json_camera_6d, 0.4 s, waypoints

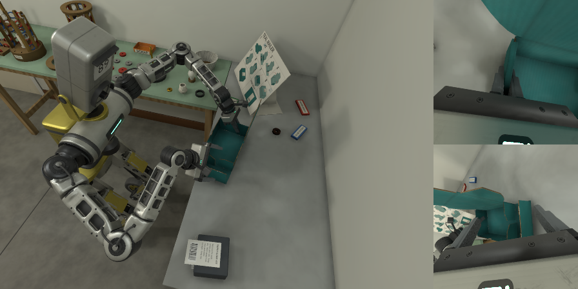R -6 72 877, 62 16 77, -23 97 -2, 110. L 107 -78 1172, 40 70 60, -38 72 -59, 9. Base. Camera 907, 7 -61 -79
{"right": {"position": [-0.006, 0.072, 0.877], "rotation": [0.753, 0.169, -0.637, -0.232, 0.973, -0.016], "gripper": 0.110}, "left": {"position": [0.107, -0.078, 1.172], "rotation": [0.836, -0.005, -0.549, -0.380, 0.716, -0.585], "gripper": 0.009}, "base": [0.000, 0.000, 0.000]}

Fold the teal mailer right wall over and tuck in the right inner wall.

{"right": {"position": [-0.010, 0.109, 0.899], "rotation": [0.658, 0.448, -0.606, -0.255, 0.889, 0.381], "gripper": 0.110}, "left": {"position": [0.108, -0.080, 1.172], "rotation": [0.847, -0.028, -0.530, -0.375, 0.676, -0.634], "gripper": 0.005}, "base": [0.000, 0.000, 0.000]}
